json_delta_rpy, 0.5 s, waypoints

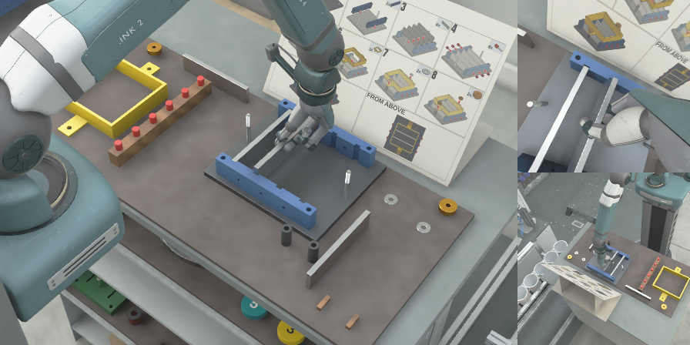R 540 -56 61, -59 18 -79, 75 -24 -62, 0, tips 46 44 118, 19 38 111, 6 40 64. Base. Camera -243 -622 1079, 52 42 -74, 63 -78 0

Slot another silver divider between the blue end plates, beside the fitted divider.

{"arm": {"position": {"x": -0.2, "y": 0.2, "z": -12.2}, "rotation": {"roll": 0.0, "pitch": 0.1, "yaw": 0.1}, "thumb": {"thumb_x": -7.3, "thumb_y": 8.1, "thumb_z": -1.0}, "index": {"index_x": 0.0, "index_y": 0.3, "index_z": 0.4}, "middle": {"middle_x": 0.0, "middle_y": -0.4, "middle_z": 0.4}}, "base": {"forward": 0.0, "left": -0.2, "turn_left": 0.0}}
